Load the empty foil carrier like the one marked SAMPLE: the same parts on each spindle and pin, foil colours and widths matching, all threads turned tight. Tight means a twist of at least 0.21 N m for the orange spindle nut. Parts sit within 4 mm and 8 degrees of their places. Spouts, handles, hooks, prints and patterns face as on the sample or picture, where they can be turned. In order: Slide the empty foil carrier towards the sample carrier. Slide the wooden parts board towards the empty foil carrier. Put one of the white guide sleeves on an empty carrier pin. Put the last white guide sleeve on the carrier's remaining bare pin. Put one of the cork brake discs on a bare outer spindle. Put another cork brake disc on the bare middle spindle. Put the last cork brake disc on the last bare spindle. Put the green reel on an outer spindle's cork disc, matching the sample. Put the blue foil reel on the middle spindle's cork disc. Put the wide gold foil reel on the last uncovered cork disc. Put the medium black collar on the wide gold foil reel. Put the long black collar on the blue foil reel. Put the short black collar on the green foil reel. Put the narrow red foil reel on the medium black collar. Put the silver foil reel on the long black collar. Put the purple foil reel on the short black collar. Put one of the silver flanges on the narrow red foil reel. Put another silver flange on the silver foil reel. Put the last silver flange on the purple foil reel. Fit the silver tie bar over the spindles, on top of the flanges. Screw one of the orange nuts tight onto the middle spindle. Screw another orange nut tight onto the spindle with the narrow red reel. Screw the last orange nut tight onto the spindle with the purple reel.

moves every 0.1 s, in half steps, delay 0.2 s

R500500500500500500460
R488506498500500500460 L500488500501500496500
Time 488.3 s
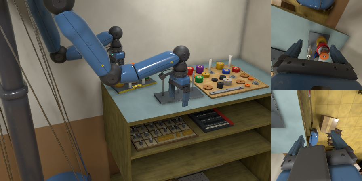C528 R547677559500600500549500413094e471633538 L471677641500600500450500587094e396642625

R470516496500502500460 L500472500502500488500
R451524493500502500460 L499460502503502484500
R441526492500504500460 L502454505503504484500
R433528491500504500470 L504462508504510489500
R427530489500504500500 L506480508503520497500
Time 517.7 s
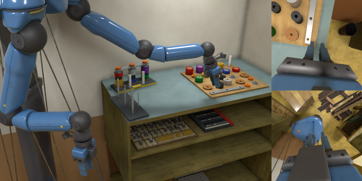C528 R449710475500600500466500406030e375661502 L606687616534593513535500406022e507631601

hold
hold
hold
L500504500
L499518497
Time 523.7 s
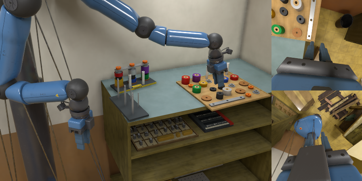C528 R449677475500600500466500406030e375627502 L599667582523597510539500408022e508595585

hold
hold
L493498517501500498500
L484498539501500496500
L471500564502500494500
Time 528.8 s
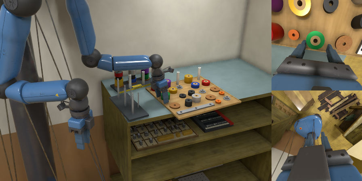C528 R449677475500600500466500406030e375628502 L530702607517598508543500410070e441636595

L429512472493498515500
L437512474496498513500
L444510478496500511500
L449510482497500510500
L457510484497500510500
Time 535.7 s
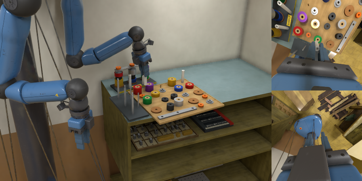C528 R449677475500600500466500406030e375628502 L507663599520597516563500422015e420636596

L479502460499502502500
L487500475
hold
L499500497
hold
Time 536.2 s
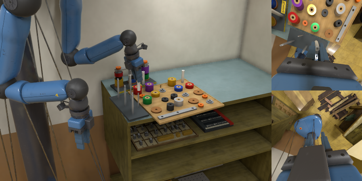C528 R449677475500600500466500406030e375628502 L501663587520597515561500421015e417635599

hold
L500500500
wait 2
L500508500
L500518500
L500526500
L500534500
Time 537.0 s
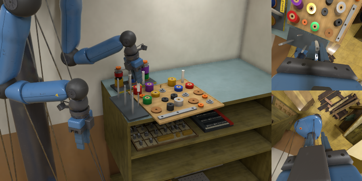C528 R449677475500600500466500406030e375628502 L501665587519597515561500421015e417635599

L499558497
L499584497
L500602500
L505588504499500502504
L501560503499500502490
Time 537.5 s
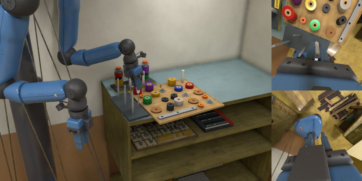C528 R449677475500600500466500406030e374628502 L500678587520597516561500421016e413634600

L496546501499500502515
L494528498
hold
hold
hold
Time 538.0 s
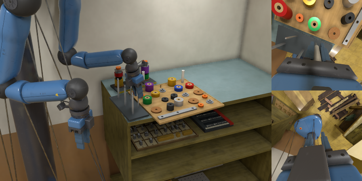C528 R449677475500600500466500406030e375628502 L500687587518597515561500421032e413634600

hold
hold
hold
hold
hold
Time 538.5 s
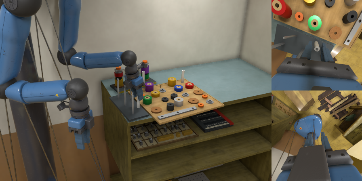C528 R449677475500600500466500406030e375628502 L501687587519597515561500421032e413634600

L500480500
L503460503
L521450521
L541450544498498499500
L556458564498494499500
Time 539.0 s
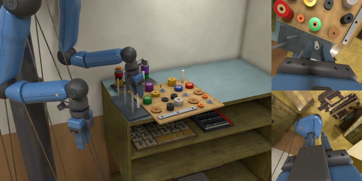C528 R449677475500600500466500406030e375628502 L502680589519597515561500421032e414634599

L567466573500494500500
L572476579502492501500
L573486582502492501500
L574492584503492499500
L574496584501490498500
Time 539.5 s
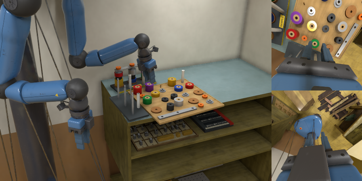C528 R449677475500600500466500406030e375628502 L520672609518597516566500425032e432636594

L573502582500490500500
L573504582502490501500
L573508582503490499500
L575512582501490498500
L574516580500492500500
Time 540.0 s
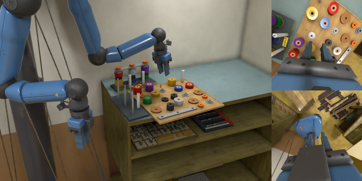C528 R449677475500600500466500406030e375628502 L540672632517597518573500431032e455633601

L574516580500492500500
L572516579501492498500
L568516576503492499500
L559516565503494499500
L549512551501496498500
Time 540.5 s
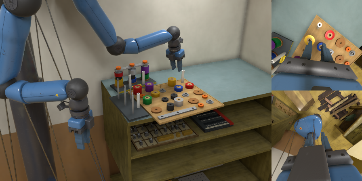C528 R449677475500600500466500406030e375628502 L560677654515597519578500437032e477623613

L535508534
L521504519
L508502507
hold
hold
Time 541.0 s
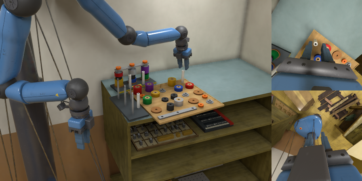C528 R449677475500600500466500406030e375628502 L568679663516597519579499438032e486615619

L500500500
hold
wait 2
L497512503500498500500
L496524507501498503500
L496536505
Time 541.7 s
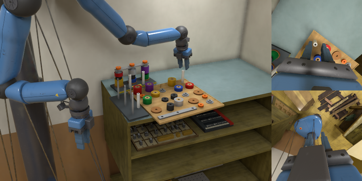C528 R449677475500600500466500406030e375628502 L568679663516597519579499438032e486615619

L499540502
L500532500
L500520500
hold
L500502500
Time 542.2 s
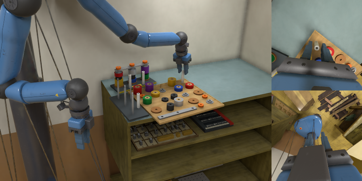C528 R449677475500600500466500406030e375628502 L567688664514597520579501439032e488613620

L500500500500500500478
hold
hold
hold
L500498500
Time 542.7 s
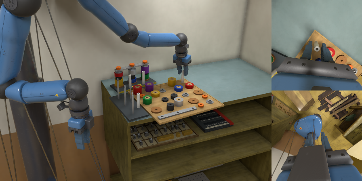C528 R449677475500600500466500406030e375628502 L567689664514597520579501439018e488612620

hold
L500498500501500498493
hold
L500500500
hold
hold
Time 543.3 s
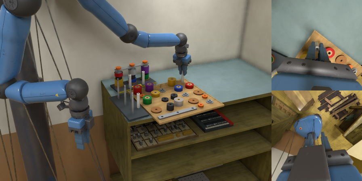C528 R449677475500600500466500406030e375628502 L568689664515597520579500439015e488613620

L500482500
L497460497
L483444486498498499500
L464436474
L444436459500498500500
L428444448499496502500
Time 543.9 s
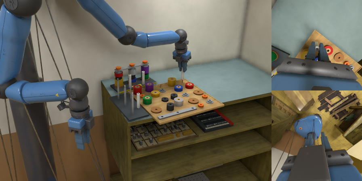C528 R450677475500600500466500406030e375628502 L565680662515597519580499440015e482618617

L422454442499496502500
L419464439499496502500
L415474438499496502500
L413480437499494502500
L413486437499494502500
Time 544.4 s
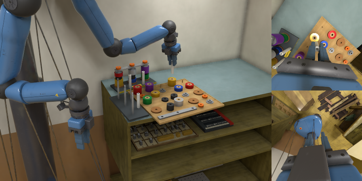C528 R449677475500600500466500406030e375628502 L545666647515597520582499442015e462630606

L413490437499496502500
L412494435499496502500
L412498435499494502500
L413502435
L413502435500496500500
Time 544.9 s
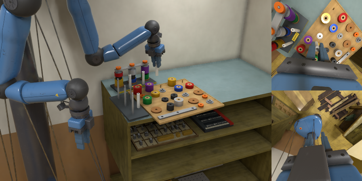C528 R449677475500600500466500406030e375628502 L521663630514597521584500446015e440636596

L413502437500496500500
L416502440499496502500
L430502449499496502500
L444500459
L461500471
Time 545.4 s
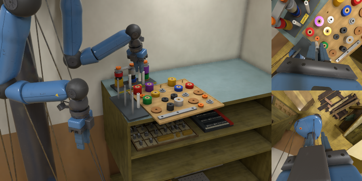C528 R449677475500600500466500406030e375628502 L498663613513597522586500449015e415635593

L476502482
L490502493
hold
hold
hold
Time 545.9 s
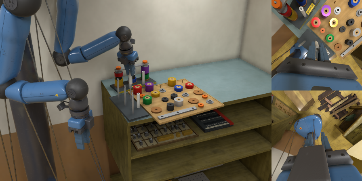C528 R449677475500600500466500406030e375628502 L491663608512597522586500450015e408633594

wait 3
L499508502
L497518501
L497526501
L500536500
L500552500
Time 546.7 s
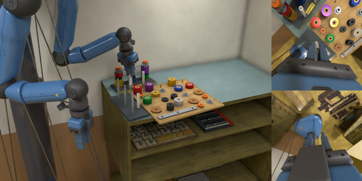C528 R449677475500600500466500406030e375628502 L491666608512597522586500450015e407633594

L500566500
L500570500
L500562500
L500546500
L500528500498498499517
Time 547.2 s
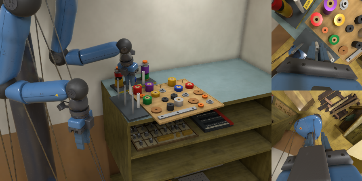C528 R449677475500600500466500406030e375628502 L491682608512597522586501450015e404632594

L500512500
L500504500
hold
hold
hold
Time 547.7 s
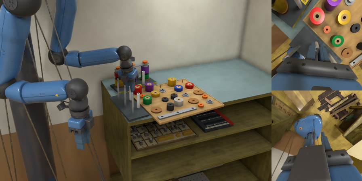C528 R449677475500600500466500406030e375628502 L490687608512597521587500451026e403632594

hold
hold
L500482500500500500535
L503462499500502500500
L518444489503506499500
L536436473505512497500
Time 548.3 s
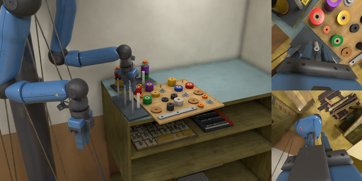C528 R449677475500600500466500406030e375628502 L491683607512597521587500450032e404632594

L558448455510522495500
L576470444513530492500
L581504442512536489500
L577532442512538489500
L569552448511536487500
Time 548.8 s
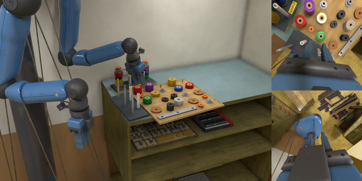C528 R449677475500600500466500406030e375628502 L507673596524594526573500432044e417635598

L562562455509532486500
L549558463507526490500
L539548470505520491500
L526534479502512494500
L514522488501506498500
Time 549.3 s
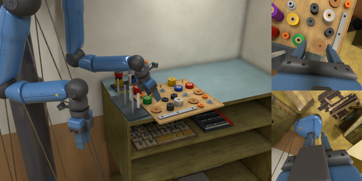C528 R449677475500600500466500406030e375628502 L523688584540588525552501415067e425636597

L506510494
L503502499499502497500
hold
L497500501500500500500
hold
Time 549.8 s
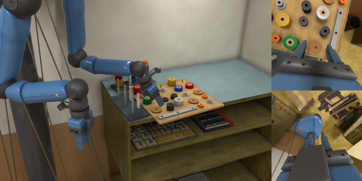C528 R449677475500600500466500406030e375628502 L525691582542588524549500413067e426636597

hold
hold
L500512500
L501528498
L501538498
L501540498
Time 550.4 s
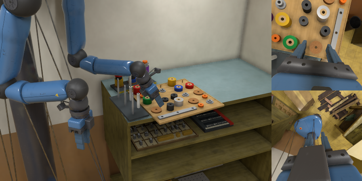C528 R449677475500600500466500406030e375628502 L525693582542588524550500413067e426636597

L502530501497500501500
L500520500
L500510500500500500500
L500502500
hold
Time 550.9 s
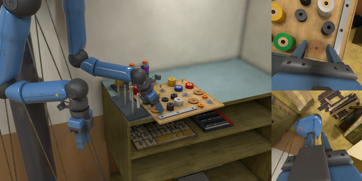C528 R449677475500600500466500406030e375628502 L525701582541588523550500413067e427636596

L500498500500500500482
L500500500
hold
hold
hold
hold
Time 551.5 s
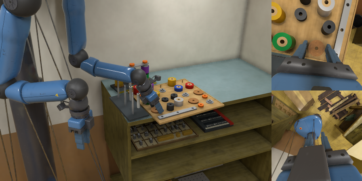C528 R449677475500600500466500406030e375628502 L525701582541588524550500413055e427636596

L500498500500500500492
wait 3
L496484499
L490464497500502500500
L479442493500506500500
L472424489500510500500
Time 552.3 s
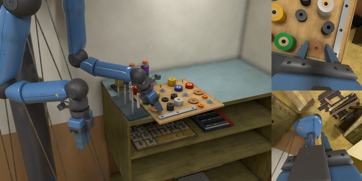C528 R449677475500600500466500406030e375628502 L524697581541588523549500413055e426636597

L466414487500514500500
L462410488500516500500
L459410485500516500500
L455418484500516500500
L445444481500514500500
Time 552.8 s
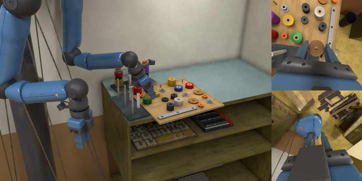C528 R449677475500600500466500406030e375628502 L514674578545588518538499407055e417635602

L438470478502512501500
L440490479502510501500
L445502481500508500500
L460506487
L477506493499502502500
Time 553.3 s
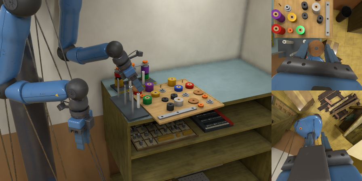C528 R449677475500600500466500406030e375628502 L499666572547587513527500404055e409632612

L490504497499502502500
hold
hold
hold
hold
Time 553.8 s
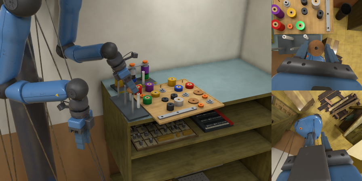C528 R449677475500600500466500406030e375628502 L496667572546588513526500403055e408631614

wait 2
L498508499
L496518499
L498526499
L500534500
L500550500
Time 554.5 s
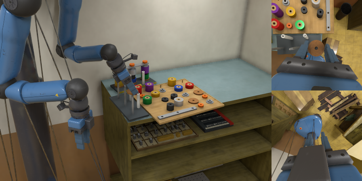C528 R449677475500600500466500406030e375628502 L495671571546588513526500403055e408631615

L500566500
L500576500
L500578500
L500572500
L498560499
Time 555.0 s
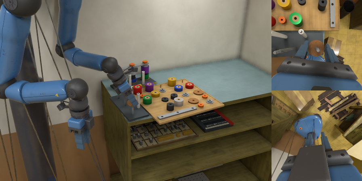C528 R449677475500600500466500406030e375628502 L496689571546588513526500403055e408630615

L498542499
L500526500498500499512
hold
L500502500500500500500
hold
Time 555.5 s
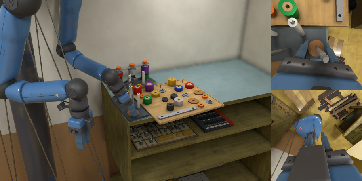C528 R449677475500600500466500406030e375628502 L496699571546588512526500404055e408631615

hold
hold
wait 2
L500480500
L500458500
L500432500
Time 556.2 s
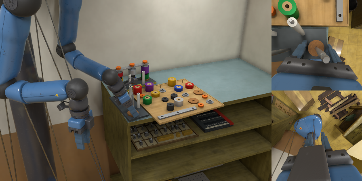C528 R449677475500600500466500406030e375628502 L496697571546588512526500403067e408631615

L505412504502498501500
L521412515
L542424526500496500500
L565450539
L584474552500496500500
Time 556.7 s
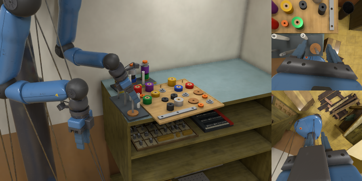C528 R449677475500600500466500406030e375628502 L500676574546588513528500404067e407631611

L593490558
L595496559503496499500
L595500559
L593500558500496500500
L592502560500496500500
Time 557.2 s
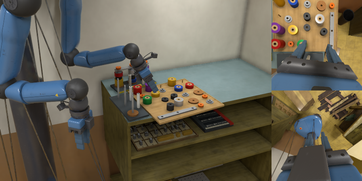C528 R449677475500600500466500406030e375628502 L524673589545588515531500405067e421636597

L593506558500496500500
L591514556501496498500
L591520556501496498500
L590530555502496501500
L588536555
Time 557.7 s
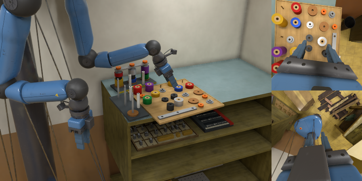C528 R449677475500600500466500406030e375628502 L550676606545588516534500406067e444636595

L586540554500496500500
L584540552
L583540549501498498500
L581540548501498498500
L569536540500498500500
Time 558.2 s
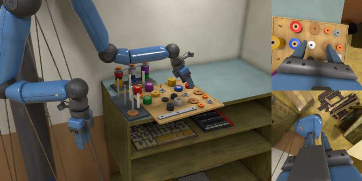C528 R449677475500600500466500406030e375628502 L573686621544588518537500407067e468629599

L555528532500498500500
L538520520
L523512513
L509504505
hold
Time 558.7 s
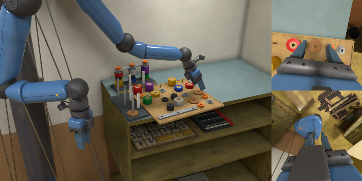C528 R449677475500600500466500406030e375628502 L587693629544588518538500407067e486618604

hold
L501500498
hold
hold
hold
L500510500
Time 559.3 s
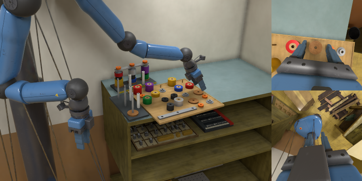C528 R449677475500600500466500406030e375628502 L587693629544588518538500407067e486618605

L498520499
L500528500501498498500
L502528501
L500522500
L500514500
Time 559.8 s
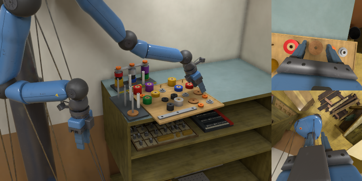C528 R449677475500600500466500406030e375628502 L587698629544588519539500408067e489616605

L500506500
L498502499
hold
L500500500500500500482
hold
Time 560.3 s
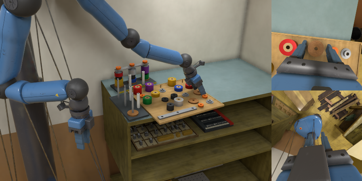C528 R449677475500600500466500406030e375628502 L587701629545588519539500408067e490615605

L500498500
hold
hold
hold
L500500500500500500492
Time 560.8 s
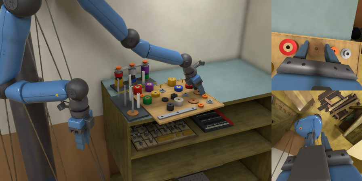C528 R449677475500600500466500406030e375628502 L587701629544588519539500408055e490615605

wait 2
L490486497
L479470493
L459460485498498499500
L443454480500496500500
L428450475500496500500
